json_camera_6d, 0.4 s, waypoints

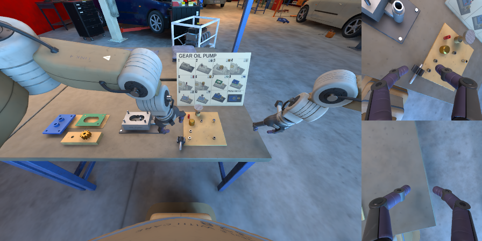R 391 47 574, 9 37 93, 97 19 -17, 44, tips 0 -31 146, 0 30 147. L -29 22 517, 16 32 93, 80 -60 7, 53, tips 0 35 146, 0 -35 147. Base. Head 0 48. Camera 517, 0 -67 -75
{"right": {"position": [0.391, 0.047, 0.574], "rotation": [0.233, -0.911, 0.340, 0.968, 0.185, -0.167], "gripper": 0.044, "thumb": [0.000, -0.031, 0.146], "index": [0.000, 0.030, 0.147]}, "left": {"position": [-0.029, 0.022, 0.517], "rotation": [-0.582, -0.733, 0.353, 0.798, -0.598, 0.073], "gripper": 0.053, "thumb": [0.000, 0.035, 0.146], "index": [0.000, -0.035, 0.147]}, "base": [0.000, 0.000, 0.000], "head": [0.002, 0.839]}

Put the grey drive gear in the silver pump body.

{"right": {"position": [0.391, 0.047, 0.574], "rotation": [0.232, -0.911, 0.340, 0.968, 0.184, -0.168], "gripper": 0.044, "thumb": [0.000, -0.031, 0.145], "index": [0.000, 0.030, 0.147]}, "left": {"position": [-0.021, 0.035, 0.523], "rotation": [-0.981, -0.117, 0.156, 0.149, -0.966, 0.212], "gripper": 0.053, "thumb": [0.000, 0.035, 0.146], "index": [0.000, -0.035, 0.147]}, "base": [0.000, 0.000, 0.000], "head": [0.003, 0.838]}
